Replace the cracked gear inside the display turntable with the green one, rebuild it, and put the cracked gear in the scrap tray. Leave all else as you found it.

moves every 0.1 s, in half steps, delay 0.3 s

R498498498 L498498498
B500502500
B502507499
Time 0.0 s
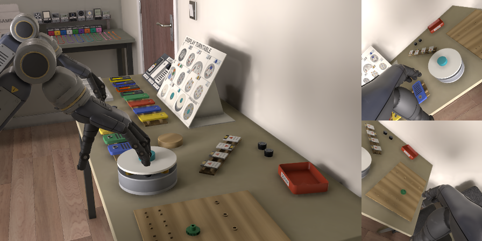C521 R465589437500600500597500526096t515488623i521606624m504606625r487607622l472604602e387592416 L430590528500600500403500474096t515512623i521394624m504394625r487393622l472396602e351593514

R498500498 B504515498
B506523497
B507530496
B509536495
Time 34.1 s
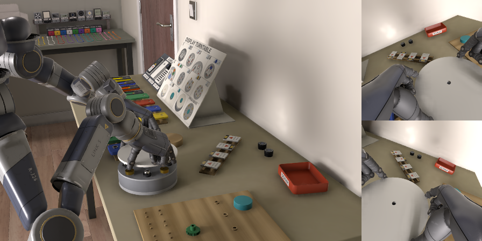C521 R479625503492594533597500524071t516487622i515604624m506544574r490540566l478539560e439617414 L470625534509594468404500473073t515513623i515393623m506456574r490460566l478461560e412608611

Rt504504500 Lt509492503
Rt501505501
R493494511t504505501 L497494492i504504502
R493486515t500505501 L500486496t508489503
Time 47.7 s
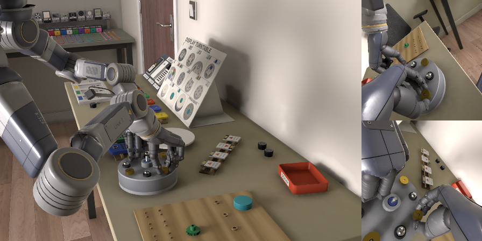C521 R487631507500600500571500571014t515532624i524563625m506558623r490540564l479539558e448586413 L462631530500600500455500589015t514469624i524438625m506442624r490460563l479461557e404588614

R500498502502470500500t505531486i497482493l500500498 L498498498500470500500t505470487i497515494m500512494r500500497l500500498
R498498502502482500500t505530487i498483494m500492497r500500497l500500498 L500498498500482500500l500500498
Rt504528488i498484494m500494497l500500498 Lt505471488m500511495r499499497l500499498
R498498502t504526489r500501497l500501498 Lt505473489i497514495m499510495l500499498
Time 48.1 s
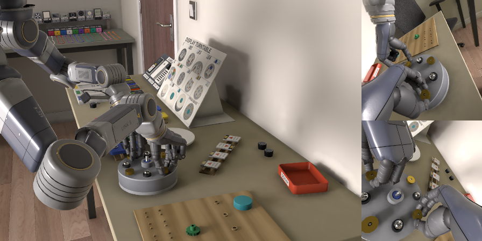C521 R487631507500600500552500585012t515533624i524563625m505556623r490540561l479540555e450581410 L462631530500600500435500576014t514469624i524438625m506443624r491460560l479460554e399592612

R498498502500500500500t503524491i497486495m500495498l500501498 L498498498t505474490i497513496m499509496
R498498502500496500500t503518494i497489497m500497499 L498498498500498500500t504481494i498509497m499507497
R498498502500480500500t501506498i499496499m500499499r500500501l500499500 L498498498500480500500t501493498i500504499m500502499
R498498502500462500500t500500499i501500500m500500499r500499501l500499501 L498498498500464500500t500501500i501501500m501500500r500500501l500500501
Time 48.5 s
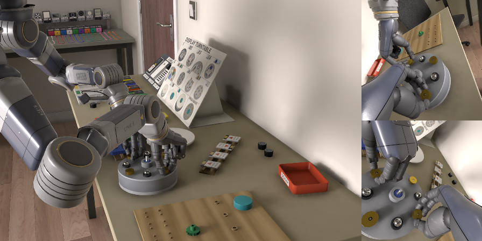C521 R487631507500600500550500587012t515533624i525563625m505557623r490541558l478541553e450581410 L462631530500600500433500574014t514469624i523438625m506442624r490459557l479459552e399593611

R498498500500442500500t500501500m500500499 L498498498500464500500t500499500m501500500
R498498500500426500500t500501500m500499500 L498498500500470500500
R498500500500414500500t500504500i498497500m501502502r500500507l501499506 L496498500500472500500
R498500502500406500500t501509498i497493499m501499501r500501505l501499505 L496498498500470500500
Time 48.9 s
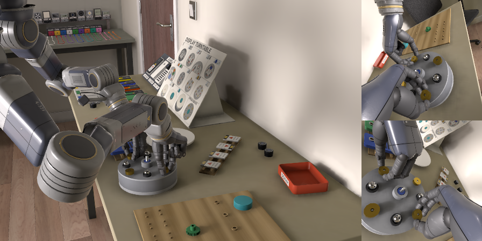C521 R487631508500600499525501597016t515531624i525565626m505558623r490540558l478540553e453577411 L462631530500600500419500559017t513472624i524438625m507441624r490459558l478459552e396598607

R496500500500402500500t501513496i497491498m500497499r500502501l501500501e544488569 L496500498500470500500t501497499m499502499
R496500500500402500500t501510497i499492497r500500497 L496500498502470500500i499501499e502520474
R496500498500402500500t501507498i499493498m500498499r500500497 L498498498502470500500t502496499m499503499
R496500498500402500500t501504499i499494498m500499500r499500497l500500498 L498498498500470500500m500503499
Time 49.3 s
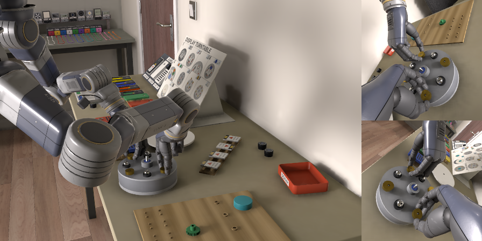C521 R488631508500600499458501591014t515533624i524565626m506559624r490541563l479539557e461575421 L462631530500600499408500540017t513471624i524438625m507441625r490459558l478459553e394603602

R496500496500402500500i499494499l500501498e534468600 L496498498500468500500t502495499i500502500m500501500r500501508l501502507
R498498496500402500500 L496500496502468500500t502490498i499504499m500502499r500500506l501501505
R498498494500408500500t502504499r500501499 L498500496502458500500t502485496i499507498m499504498r500499502l501500501
R498500494498418498500i499495499r500501500 L500498496500442500500r500500497
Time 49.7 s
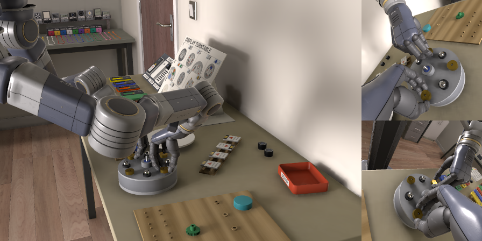C521 R487631509500600500408500539014t514533624i524565626m506559624r490541559l479540554e469569441 L462631531500600500401500517017t513471624i524437625m507441625r490460559l478460554e393608595

R500500494498444498500t502503500m501499500r500500501l500500501e504480552 L498498496500450500500t503488497i499505499r500500497
R500500494500476500500t502502500i499496499m501500500r500500502 L498500496502476500500r500500497l500500498
Ri500496499r500500502l500499502 Lt504490498l500500498
R502500494500500498500t501502500i500497499m500501500r500500503l501499502 Lt503491498m500504499r500499497
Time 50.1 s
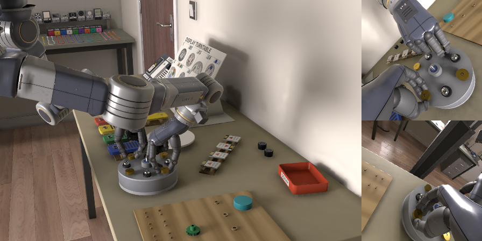C521 R487631509499600500402500482014t514532624i524565626m506559624r490542559l478541553e471565457 L462631530500600499402500482015t512469624i524438625m506441624r490460561l479460555e394614582

Rl501499502 Lt503492498i500504499m500503499l500499498
R498498498500500500500t501501500r500499502l501500502 Lt503494498i500503499m501502499r500499498
Rr500499502 L498500498r500499499
Rl500500501
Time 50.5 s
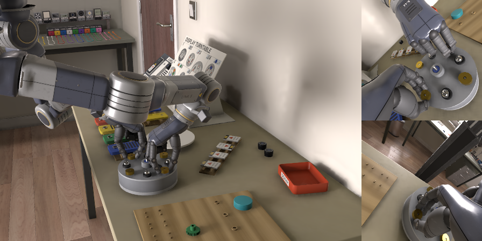C521 R487631509500600500402500478015t514532625i524565626m506560625r490541562l479540556e472564457 L462631530500600500402500479015t513470624i523438625m506441625r490459558l478460553e394615581

hold
Lt502493499
R500500496500504500500i500498500 L498498496500504500500t501496500i500501500m500501500
R500500494500512498500t500501500i500499500 L498498494500510500500t500499500i500501500m500501500
R501500492500528498500t500498500i500501500m500502500 L498500494500526500500t500502500i500499500m500499500
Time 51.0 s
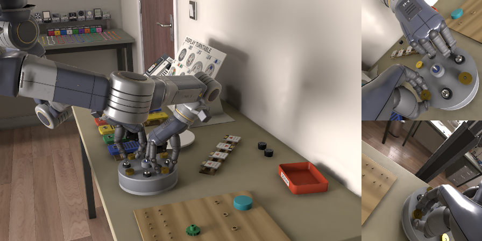C521 R486631509499600500402499478016t514531625i524565626m506560625r490540564l479540557e472564457 L462631531500600500402500479016t513470624i524438625m507441624r490458557l478459552e394615581

R501500492500546498500t500497500i500503500m500503500 L498500494500546500500t500503500i500497500m500497500
R500500494500566500500t501495500i500504500m500504500e495516442 L498500496500566500500t501504500i500496500m500496500
R500500496500582500500t501495500i500505500m500506500 L500500496500582500500
R500500496500590500500i499501500m500506501r500500501l500500501 L500500498500590500500t500501500i500498500m500498500
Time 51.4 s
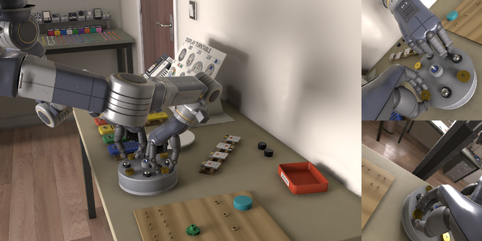C521 R487631509500600500400500493018t513530625i525566626m506561625r490540564l479540557e471566452 L462631530500600500400500493018t512472624i524437625m507440625r490458557l478459552e394612587

R498500498500592500500i499499499r500500502e473526408 L498498500498592500500
R498500498500594500500m500501500l500500502 L498498502498592502500
R498500498500594500500e461522415 L500500502500592500500i500499500m500499500
R500498498502592500500 L502500500500592500500t501500500m500497500r500501502l500500502e559436529
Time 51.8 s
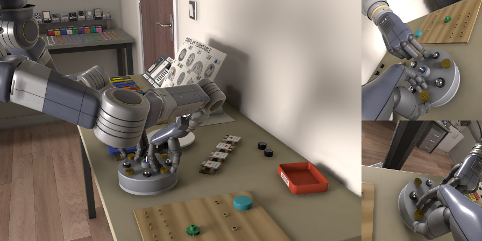C521 R487631508500600500415500552028t515525625i524570626m506568625r490540564l478539558e467571434 L462631529500600501415500553025t513475624i524433625m507436625r490458557l478459552e397598607

R498498498502592500500 L502498498498592500500
R498498498500592500500 L500498496498592500500
R496498498500586500500 L498498498498588500500m500499500r500500502l500500502
R496498498502582500500e468522472 L498498498500582500500t501500500r500501504
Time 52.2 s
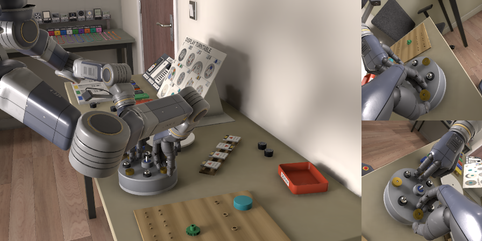C521 R487631508500600499469501595028t515525625i524568625m506568625r490540566l478539559e458575417 L462631530500600501468499595026t513474624i524433625m507434625r490458558l478459553e409584614

R496500500500580500500e469540490 L498500498500580500500m500499500r500501504l501502503
R496500500500580500500 L498500496500582500500r500501505l501502503
R498498498500582500500 L498498498500580500500r500500502
R500498498500580500500 L498498498500576500500r500500502l500500502e564474451
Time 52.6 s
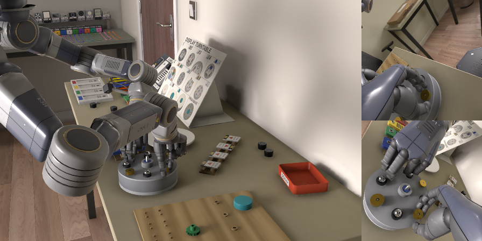C521 R487631507500600500532500595028t515525625i524568625m506568625r490540566l478539559e451580410 L462631530500600500532500595027t514474624i524433625m507433625r490459561l478459555e424579608

R500498500500554498500 L498500500500552500500r500500501l500500502
R500500500 L498500500500520500500
R500500498498504500500 L498500500r500500501
hold
